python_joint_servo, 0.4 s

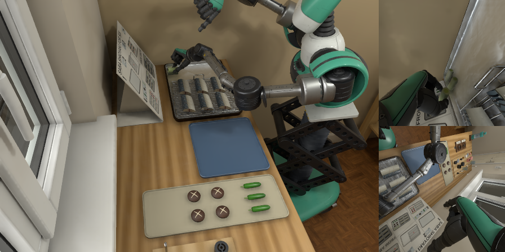R joints 124 10 -59 73 84 -98 -56, 535 33 419, 70 -22 -69, -16 88 -44, 72, tips 15 -12 123, 15 105 124, 6 43 74, -10 40 66, -21 40 59. L joints 90 4 -85 71 46 -43 -10, 647 -166 62, 63 7 -77, -20 98 -7, 8, tips 15 -31 124, 15 -63 125, 7 -45 62, -10 -42 56, -22 -41 51. Torso joints 183. Base. Camera 524 1075 890, 3 -72 -70, -100 -4 0
right.servo_j([2.161, 0.178, -1.030, 1.281, 1.475, -1.706, -0.976])
right.gripper.move(0.072)
right.move_thumb(0.015, -0.012, 0.123)
right.move_index(0.015, 0.105, 0.124)
right.move_middle(0.006, 0.043, 0.074)
right.move_ring(-0.010, 0.040, 0.066)
right.move_little(-0.021, 0.040, 0.059)
left.servo_j([1.577, 0.075, -1.488, 1.243, 0.794, -0.745, -0.169])
left.gripper.move(0.008)
left.move_thumb(0.015, -0.031, 0.124)
left.move_index(0.015, -0.063, 0.125)
left.move_middle(0.007, -0.045, 0.062)
left.move_ring(-0.010, -0.042, 0.056)
left.move_little(-0.022, -0.041, 0.051)
torso.move(0.183)
base.move(0.000, 0.000, 0.000)

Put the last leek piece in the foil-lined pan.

right.servo_j([2.161, 0.178, -1.029, 1.282, 1.475, -1.706, -0.975])
left.servo_j([1.527, 0.081, -1.503, 1.234, 0.740, -0.697, -0.155])
left.gripper.move(0.000)
left.move_thumb(0.016, -0.039, 0.122)
left.move_index(0.016, -0.055, 0.123)
left.move_ring(-0.011, -0.043, 0.056)
left.move_little(-0.021, -0.041, 0.051)
